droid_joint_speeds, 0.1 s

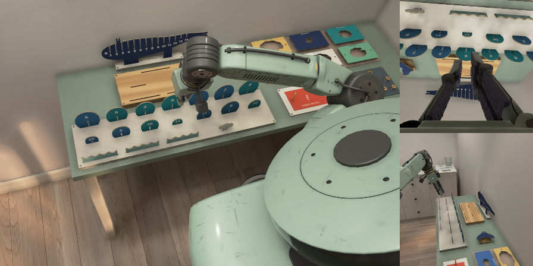R joints 63 110 -59 130 106 -93 70, 605 49 192, 34 0 -94, -5 100 -2, 14. Torso joints 555. Base. Camera 48 266 971, 47 -24 -85, -31 -94 9

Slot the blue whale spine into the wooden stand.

[-0.39, -0.03, -0.35, -0.60, -0.26, 0.00, -1.43, 0.88, 0.008, 0.000, 0.000, 0.00]
